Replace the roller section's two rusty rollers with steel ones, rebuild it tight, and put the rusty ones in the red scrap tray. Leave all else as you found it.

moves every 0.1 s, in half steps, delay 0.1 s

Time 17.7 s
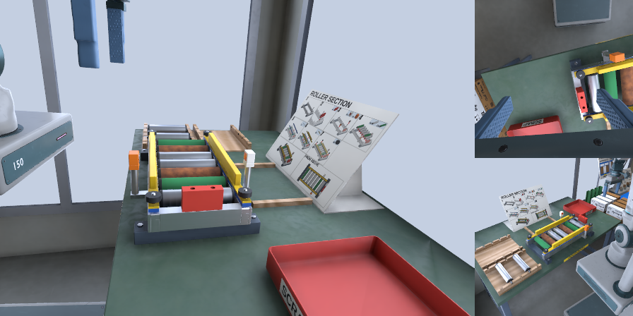C520 R454508354500600500489500599110e383421395

hold
B503500494
B511500480
B522499460
R504502498 B530498443
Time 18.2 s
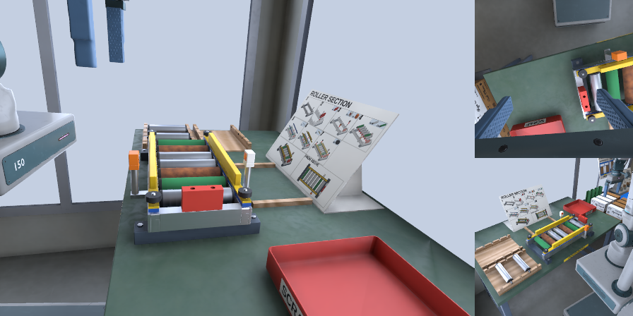C520 R455508351500600500492500600110e384421395

R503502496 B534498437
B532498443
B525499457
B514500475
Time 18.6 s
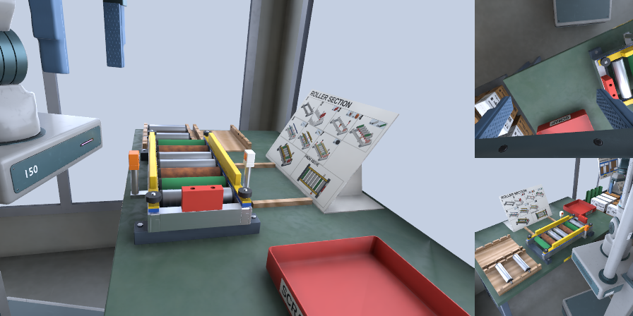C520 R458509334500600500509500600110e396421389

R496498502
R497498504
hold
hold
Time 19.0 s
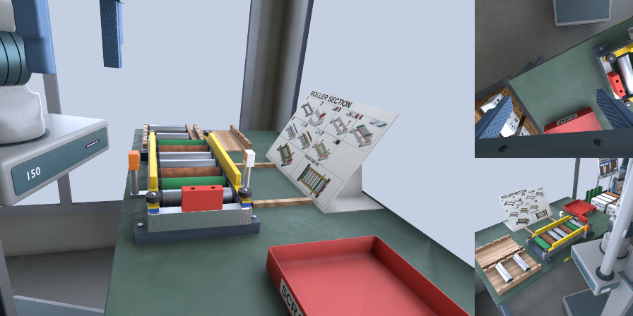C520 R458508331500600500511500599110e398421387

hold
hold
R520494515500508500460
R543488530500522500460
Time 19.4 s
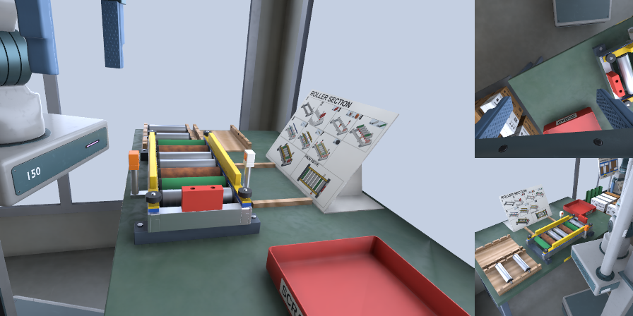C520 R459508331500600500511500599110e398421388

R563488548500552500460
R566492560500580500476
R559498569500598500500
R544502574500604500500
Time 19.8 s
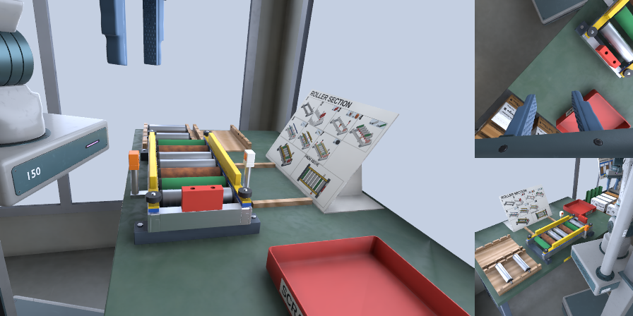C520 R471506341499600500550500587046e402421389

R526512578500606500500
R506520579501606497500
R490534573501606497500
R478544566502606499500
